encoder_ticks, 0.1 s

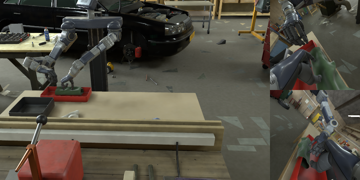R joints 42 51 -34 62 88 -98 -85, 543 -232 926, 15 37 -91, 6 92 39, 20, tips 15 29 124, 21 64 125, 4 65 125, -13 65 122, -27 67 109. L joints -8 90 -126 37 -21 53 112, 559 -118 871, -7 0 -100, -1 100 0, 33, tips 15 -13 125, 15 -80 125, 7 -43 74, -10 -40 66, -21 -39 60. Torso joints 560. Base. Camera 2424 521 1744, -90 -5 -43, -5 100 -1
2530,2624,1658,2754,3050,930,1083,20,15,29,124,21,64,125,4,65,125,-13,65,122,-27,67,109,1957,3072,615,2463,1804,2656,3318,33,15,-13,125,15,-80,125,7,-43,74,-10,-40,66,-21,-39,60,560,0,0,2048

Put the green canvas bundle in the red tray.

2509,2657,1659,2683,3063,907,991,20,15,29,124,21,64,125,4,64,125,-13,64,122,-27,67,109,1955,3070,613,2461,1803,2656,3319,34,15,-13,125,15,-81,126,7,-43,74,-10,-40,66,-21,-39,60,560,0,0,2048
